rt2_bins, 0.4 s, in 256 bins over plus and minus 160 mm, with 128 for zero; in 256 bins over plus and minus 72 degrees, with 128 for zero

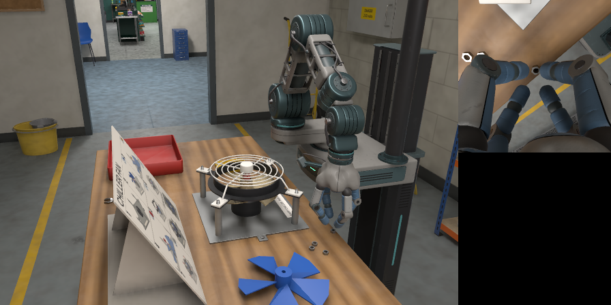R 243 361 47, 0 0 -100, -100 0 0, 26, tips 0 -23 158, 22 0 157, 0 23 158, -22 0 157. Base. Camera 723 1159 597, -23 -90 -38, -97 25 -1

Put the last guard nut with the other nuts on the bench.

0 127 127 114 128 128 128 213 128 128 128 128 128 128 128 128 128 128 128 128 128 128 128
